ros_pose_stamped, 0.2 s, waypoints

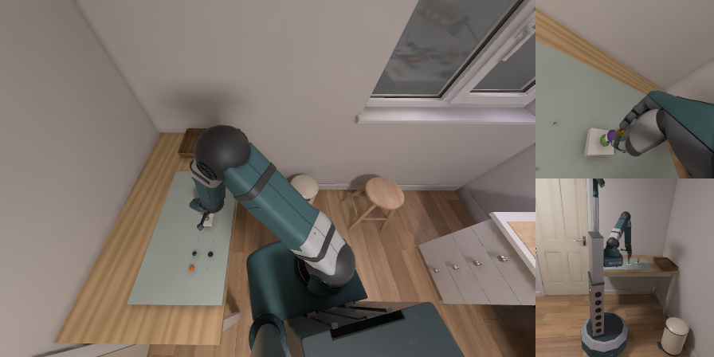R 395 384 117, 0 0 -100, 68 73 0, 9, tips 15 30 124, 15 63 125, 7 45 71. Base. Camera 10 159 892, 55 -11 -83, -20 -98 0
pose: {position: {x: 0.3955, y: 0.3843, z: 0.1166}, orientation: {x: 0.365, y: 0.931, z: 0.002, w: 0.001}}
gripper: {position: 0.0091}
thumb: {thumb_x: 0.0149, thumb_y: 0.0300, thumb_z: 0.1244}
index: {index_x: 0.0151, index_y: 0.0634, index_z: 0.1254}
middle: {middle_x: 0.0066, middle_y: 0.0447, middle_z: 0.0706}
base: {forward: 0.0000, left: 0.0000, turn_left: 0.000}

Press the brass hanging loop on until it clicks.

pose: {position: {x: 0.3955, y: 0.3843, z: 0.1167}, orientation: {x: 0.364, y: 0.931, z: 0.002, w: 0.001}}
gripper: {position: 0.0094}
thumb: {thumb_x: 0.0150, thumb_y: 0.0296, thumb_z: 0.1245}
index: {index_x: 0.0151, index_y: 0.0641, index_z: 0.1250}
middle: {middle_x: 0.0066, middle_y: 0.0446, middle_z: 0.0729}
